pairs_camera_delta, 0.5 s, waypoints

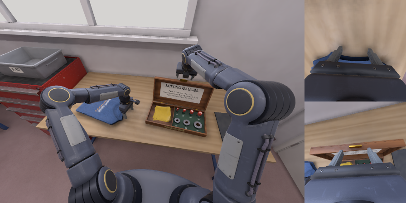R 203 -156 697, 14 20 97, 96 20 -18, 76. L -173 84 827, 0 68 73, -39 68 -63, 80. Base. Head 8 47. Camera 1480, 0 -68 -73

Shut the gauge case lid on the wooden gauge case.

R: position x=+3 y=+3 z=+19 rotation rx=-0.1 ry=-0.3 rz=-0.3 | L: position x=+7 y=-12 z=-24 | base forward=+0 left=-1 turn_left=+0.0
